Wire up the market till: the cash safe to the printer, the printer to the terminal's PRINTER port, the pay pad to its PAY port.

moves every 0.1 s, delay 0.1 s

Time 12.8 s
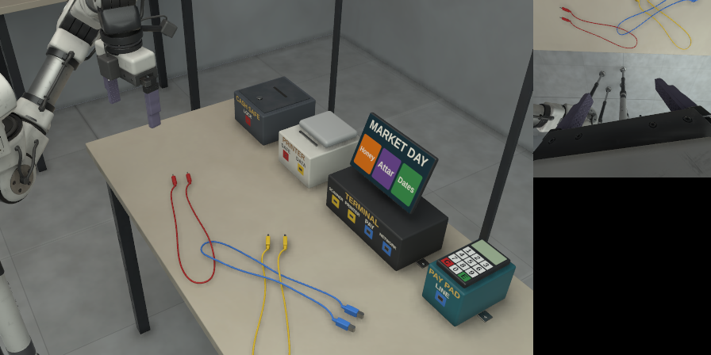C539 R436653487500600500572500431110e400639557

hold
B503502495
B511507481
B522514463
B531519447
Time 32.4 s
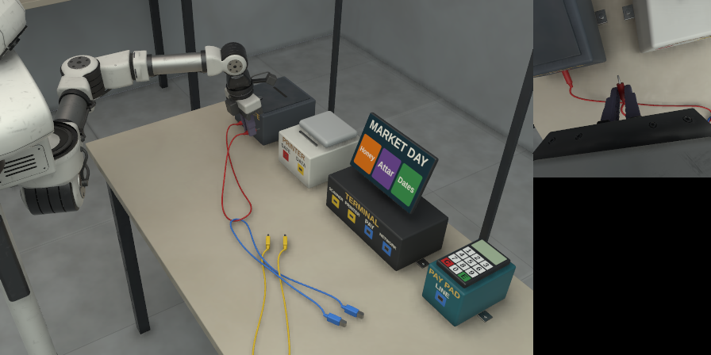C539 R484737596515599509553500415010e388681572

R512509485
R520515476500501500500
R524518471
R525520469
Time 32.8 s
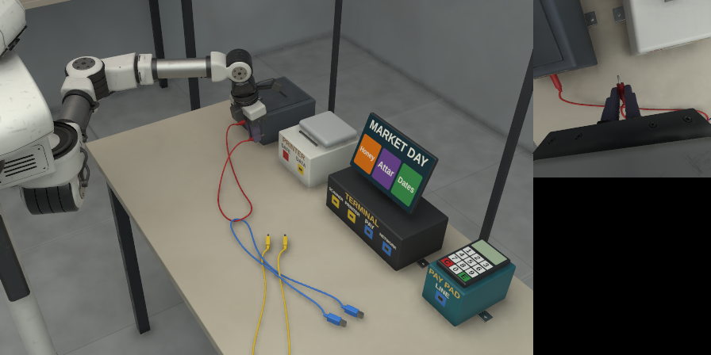C539 R489741591515599509552500415010e392683572

R524519472500501500500
R521513482
R518507494
R514502502
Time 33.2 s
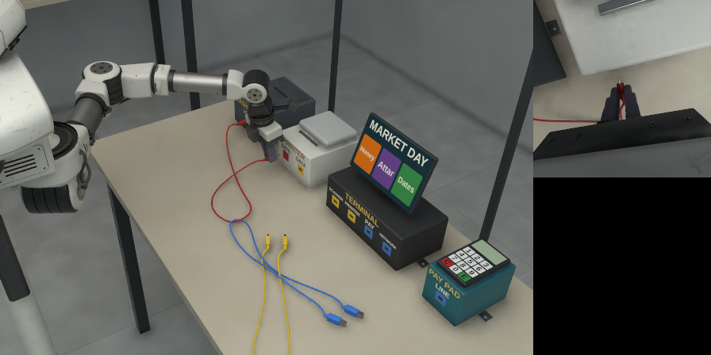C539 R499748580515599509551500414010e401686572

R512500505
R512499507
R515501509500500499500
R511501506
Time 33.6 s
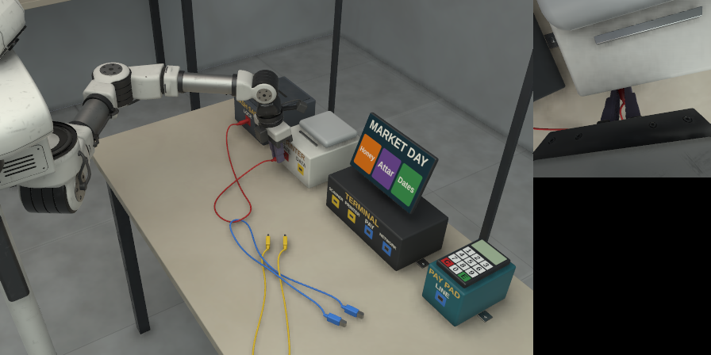C539 R504749582514599508551500414010e406686571

hold
hold
R502501501
R499501499
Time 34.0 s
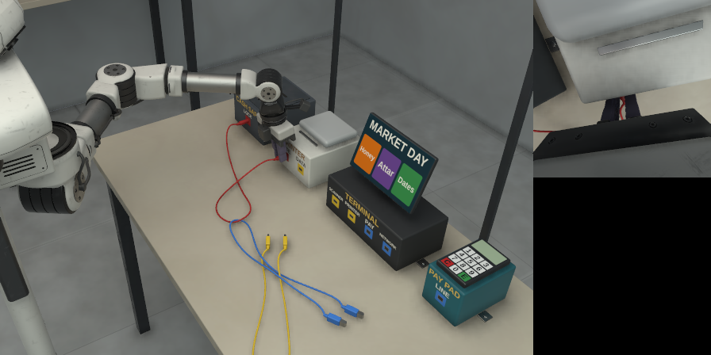C539 R505749582513599508552500414010e408686571

R498501498
hold
hold
R499500498499501500520
hold
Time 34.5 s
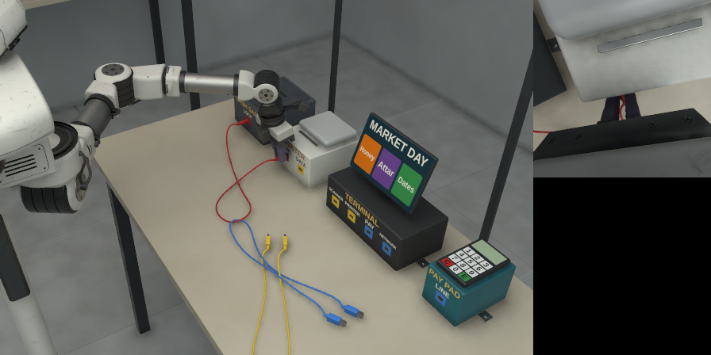C539 R505749582515598509552500414010e406686571

hold
hold
hold
hold
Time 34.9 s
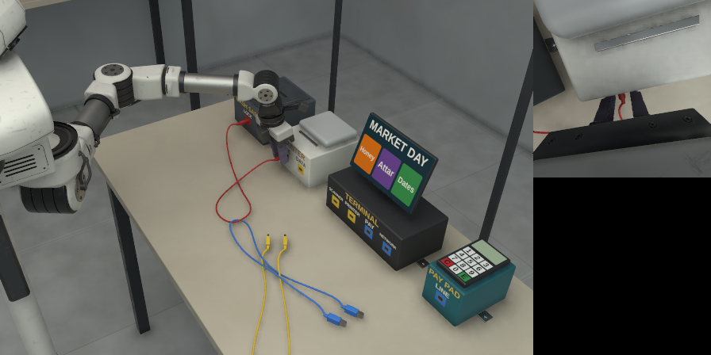C539 R505749581516598508551499414031e406686571

hold
hold
R497491499
R493481495500499500500
R490473482498495500500e490488500
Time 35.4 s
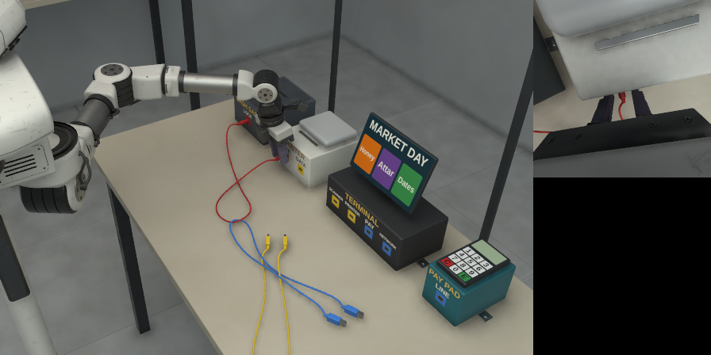C539 R504748581515598508551499414030e406686571

R490472468496490499487e491489500
R495483453493483497500e491497501
R499496443490477495500e495502501
R501505437489475494500e497507501
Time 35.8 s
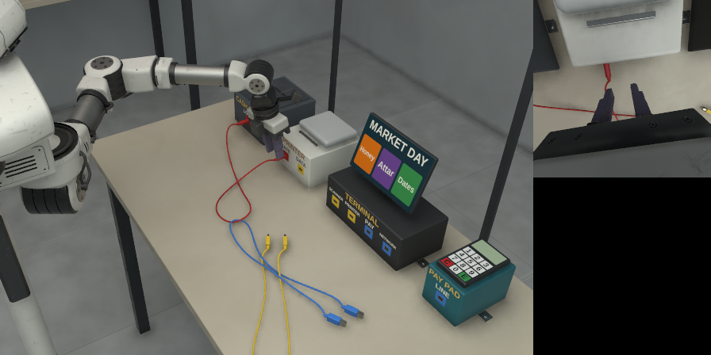C539 R501737569517598505563494422028e401682571

R501506437490475494500
R502505437491475492500
R502505437492474491500
R502505438492474491500
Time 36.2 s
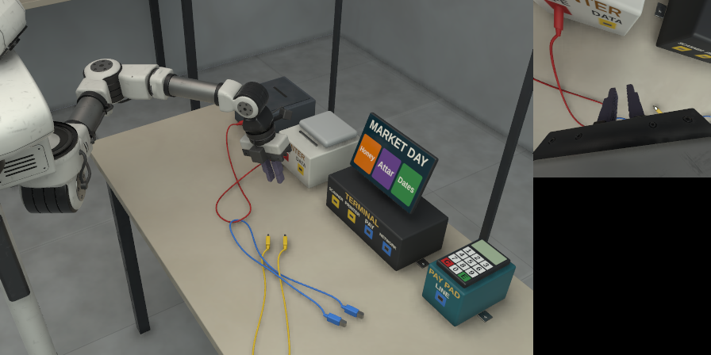C539 R501739543526597500584477451017e401684571

R503505439493475491500e520509498
R503508445494478491500e525511496
R502512453496481492500
R501516471497488495500
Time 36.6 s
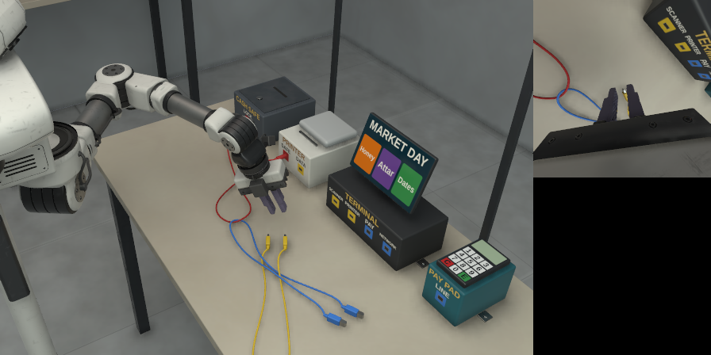C539 R503742518538592503592463485017e409687571

R500518487498494497500
R500513498
hold
hold
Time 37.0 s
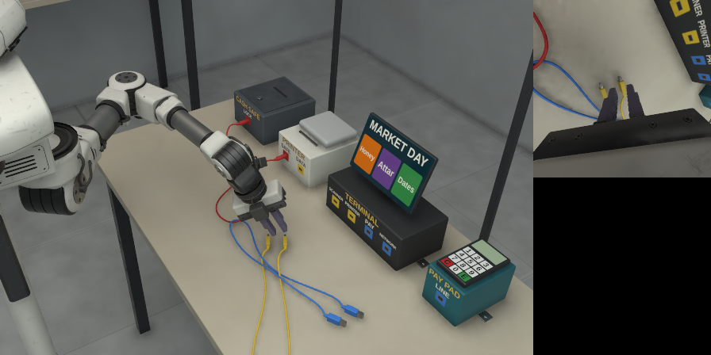C539 R503748510543590506590457497017e414691570

hold
hold
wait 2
R501506497
R502512495
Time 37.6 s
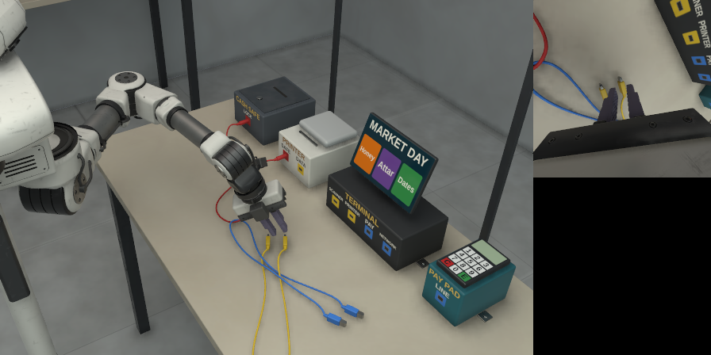C539 R503748510543590505590457497017e414691570

R502515495
R501514497
R500511499
R501508500
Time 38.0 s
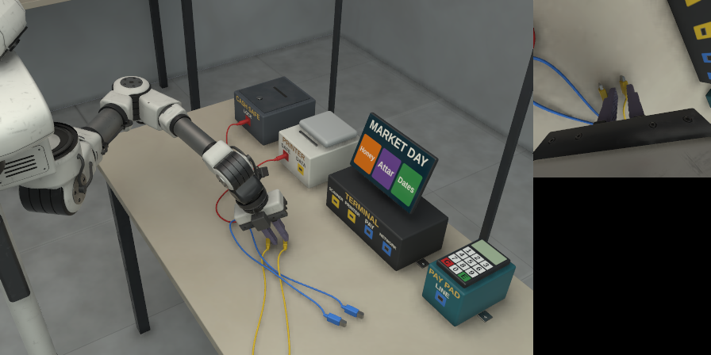C539 R504754509543590505591458497017e416694569

R503504500
R506504500
R508505500
R508506500
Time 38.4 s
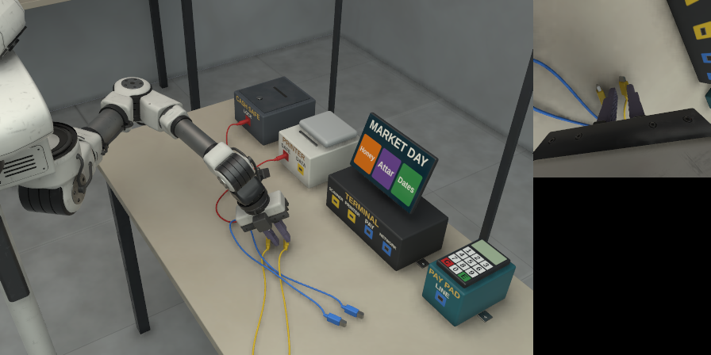C539 R505755509543590505590457497018e416695569

R507508500
R505509500501500503500
R503507500502499509500
R504508500504498516500
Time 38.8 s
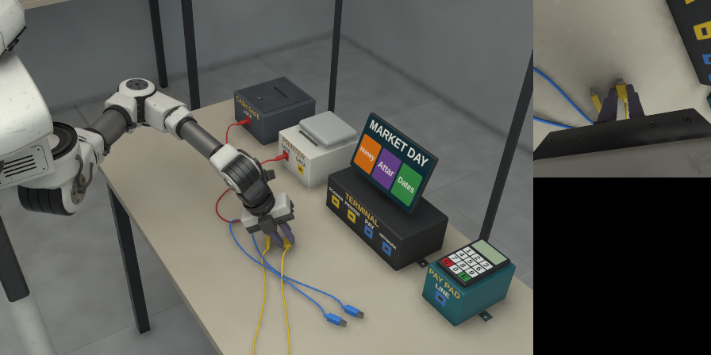C539 R507756509541591506591459497017e419695568

R503508500505498519500
R503508500506499520500
R503507500506499519500
R503507500505499518482
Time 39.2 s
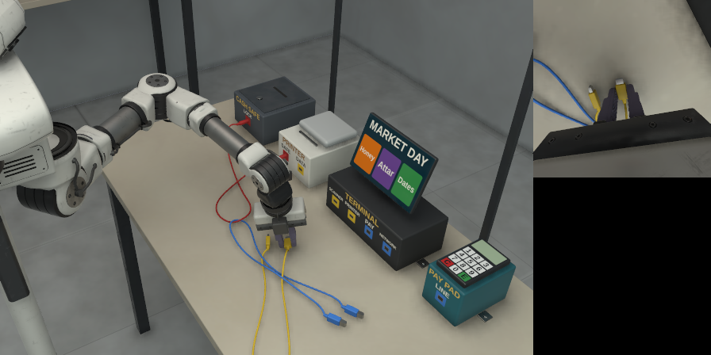C539 R508757508514598514599487497018e433689562

R502506500503500511500
hold
hold
R502504500
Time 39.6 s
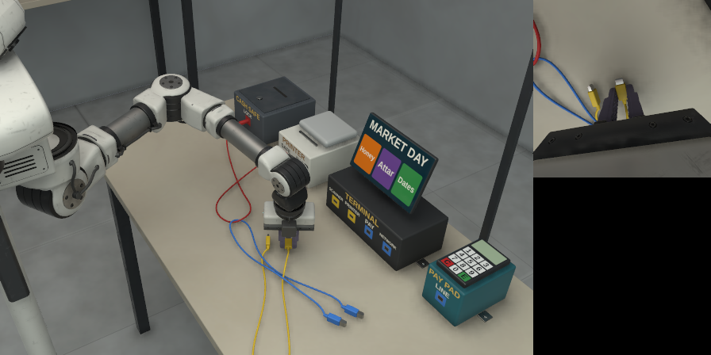C539 R508757508500598517600501497016e442687557

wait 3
R502495500
R502484502500501499500
R502470510500506500500e492487504
R502463519500514500500e486485507
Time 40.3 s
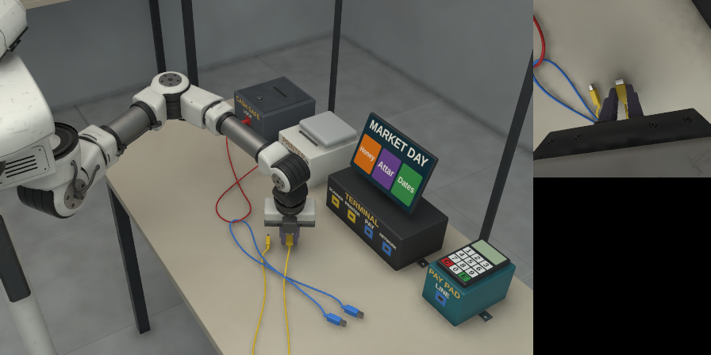C539 R508753509501599517600500495016e441685557

R502472529500521500500
R503484536500526500500
R504490540500528501500
R504492540500529501500
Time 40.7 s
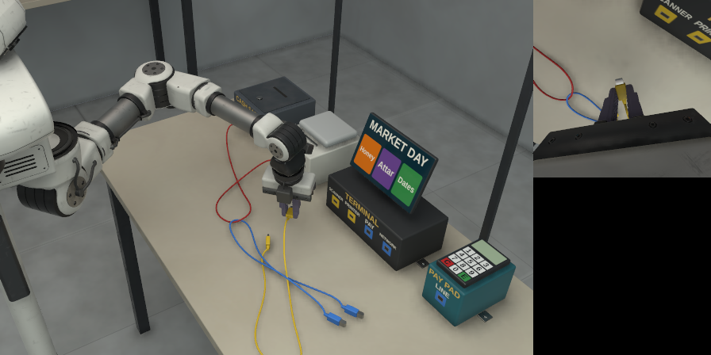C539 R509743522506599516593500464016e433681562

R504494540500529500500
R505496540500529500500
R507498539500527501500
R508500535500524501500
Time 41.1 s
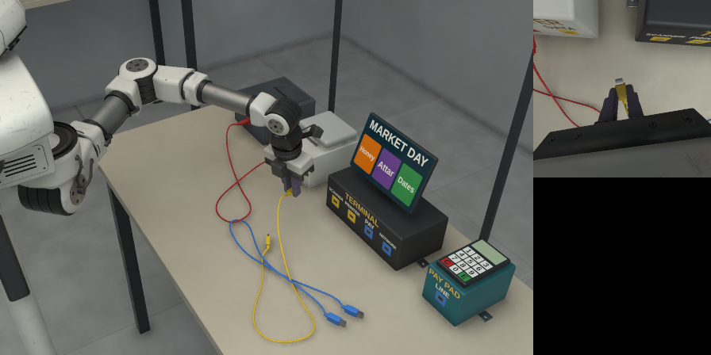C539 R511741539511599511571500430016e423681566

R506502527500518500500
R505502518500512500500
R502501509501506500500
hold
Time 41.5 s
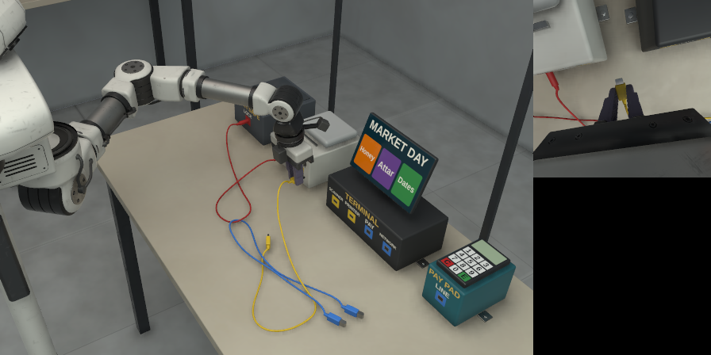C539 R514741549512599508553500415016e420682567

R500500500
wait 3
R500500500500501500500
hold
hold
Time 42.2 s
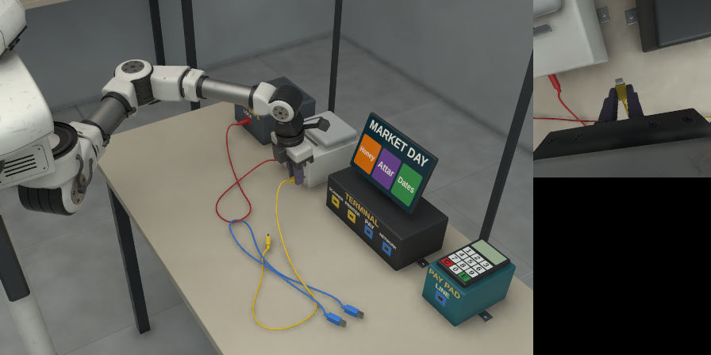C539 R514741549512599509552501415016e420682567

R498504508
R495509518
R492514528499500500500
R492516532499501500500
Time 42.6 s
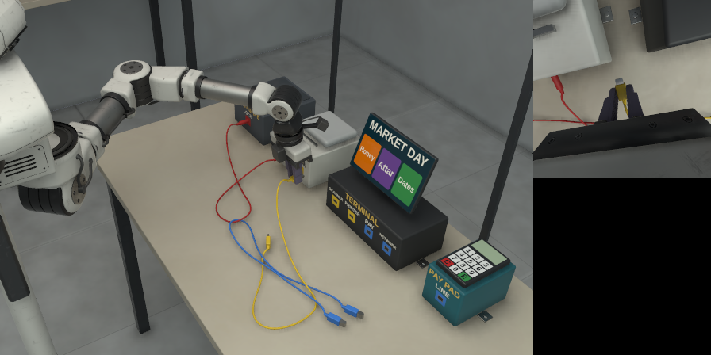C539 R513743552512599509552501414016e418683568

R496513529500501500500
R502509523
R507504514
R509501508
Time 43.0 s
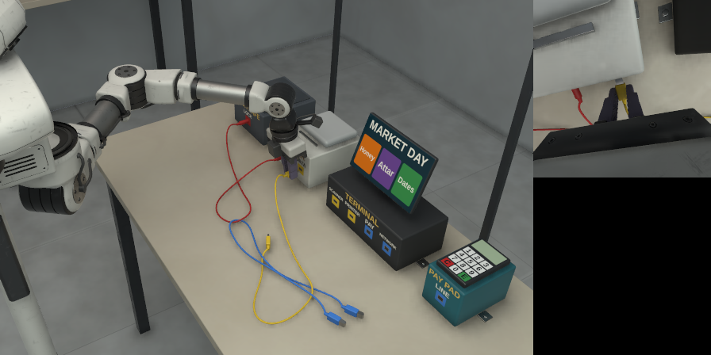C539 R511748564512599508551500414016e415687569

R511500506
R513500508
R512500507
hold
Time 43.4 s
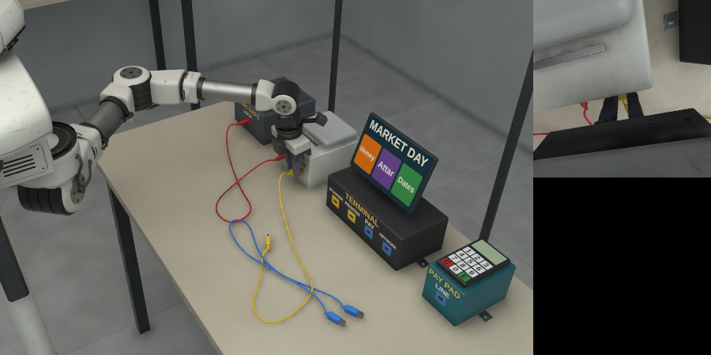C539 R514749567511599507551500414016e418687568

hold
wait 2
R503500502
R499500499
R498500498
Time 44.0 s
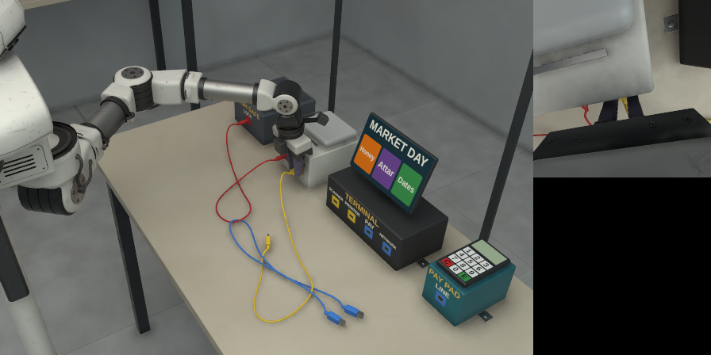C539 R514749567511599507551501414016e419687568

hold
hold
R498500499500501500514
hold
hold
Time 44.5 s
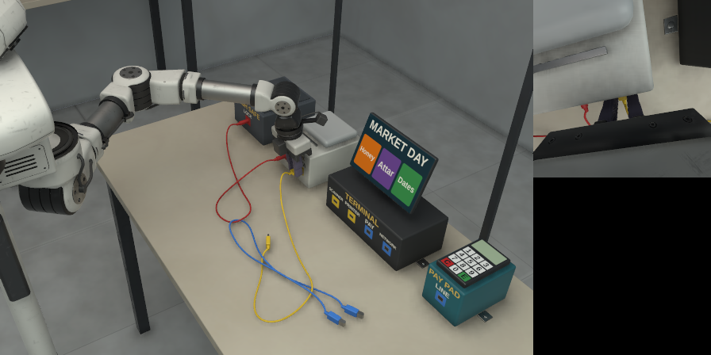C539 R514749567513599508551501414016e417687569

hold
hold
hold
R497490498
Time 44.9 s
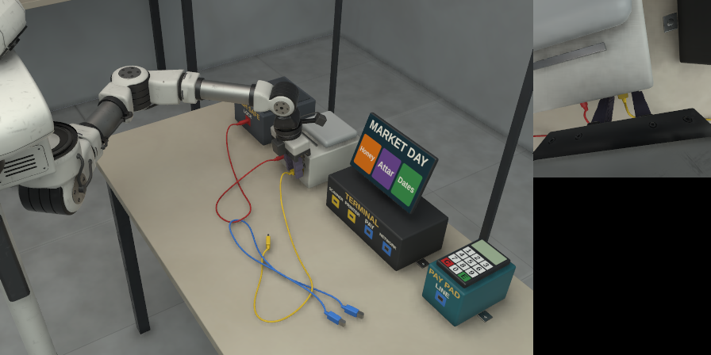C539 R513749566513599508550501413030e417687569

R493481494499499500500
R488473485498494499500e490490502
R484472473496489498487e485492503
R482483463493482497500
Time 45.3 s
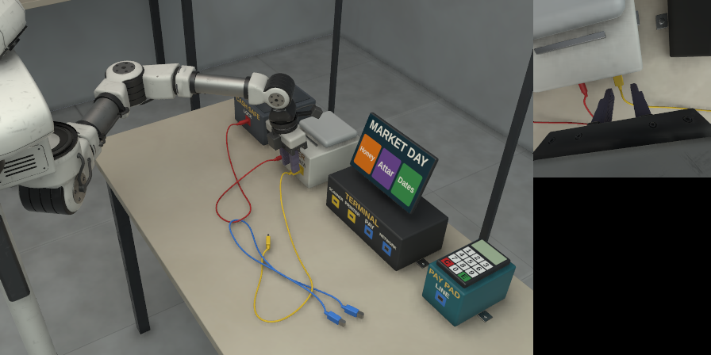C539 R510740562513599507555498416030e414684569

R483497455490477495500
R484505452490474494500
R485505451490474493500
R485504451491474492500
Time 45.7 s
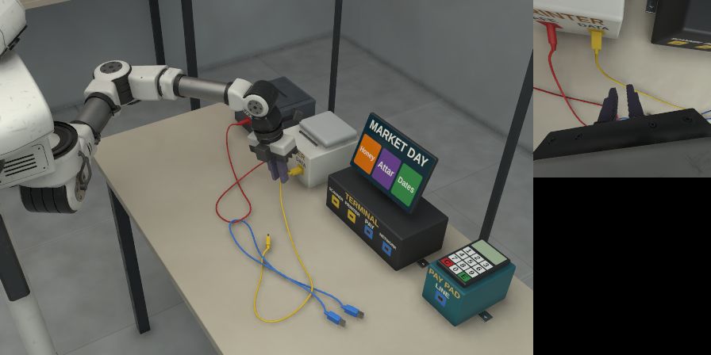C539 R503739544520598501578484440017e407684571

R485504452492474491500
R486504453493474490500
R486505454494474490500
R487508457495476491500e507512500
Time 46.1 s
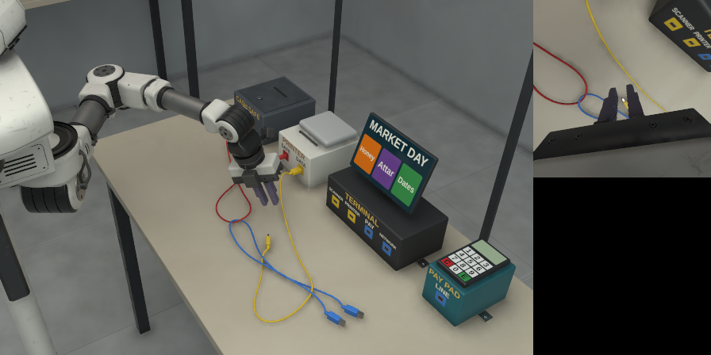C539 R497740524534594501591468475017e402687572

R489512463496479492500
R493517477498487494500
R497518490499494497500
R499512498
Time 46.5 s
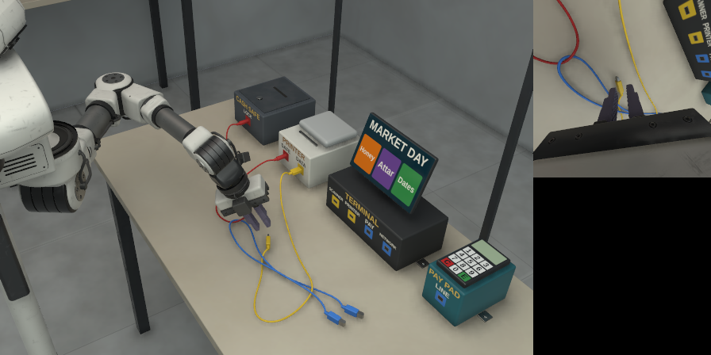C539 R493746511542590507591458499017e406692571

hold
hold
hold
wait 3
R501507498500501500500
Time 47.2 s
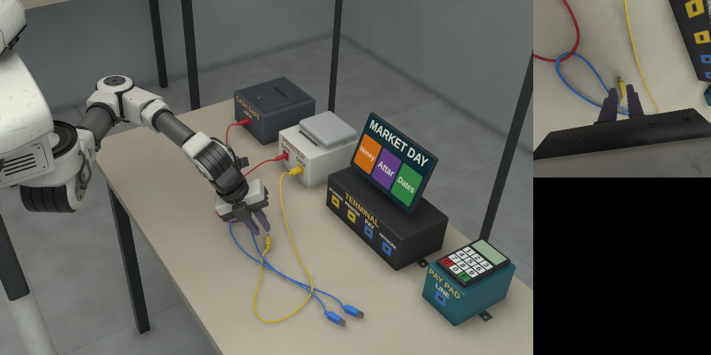C539 R493748510542590507590457500017e406694571

R503514496
R503517496500501500500
R501514497500501500500
R500511498
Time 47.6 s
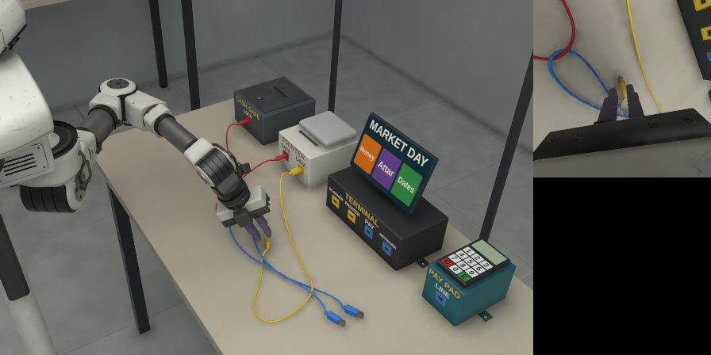C539 R494752509542590507591458499017e407696571

R501508499
R503505500
R506504500
R508505500
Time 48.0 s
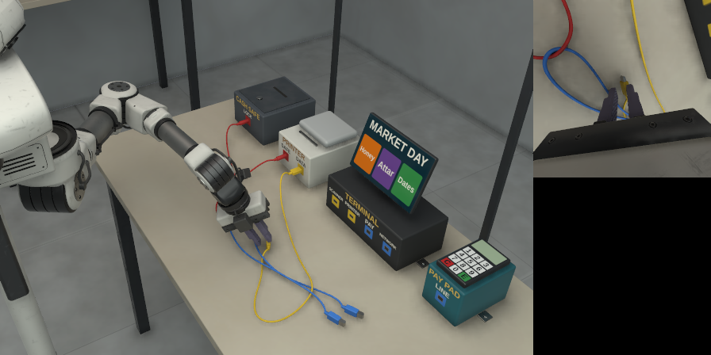C539 R494755509543590506590457498017e407698571

R509506500
R507508500
R505509500500500503500
R503507500502499509500
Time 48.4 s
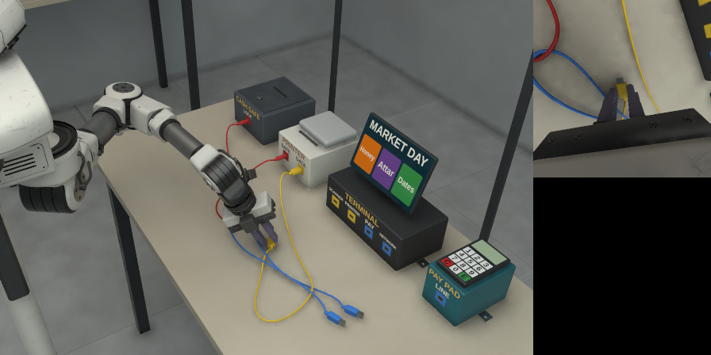C539 R498756509543590506590457498017e410699570

R503508500504499516500
R503508500505499520500
R503508500506499520500
R503508500506499519500
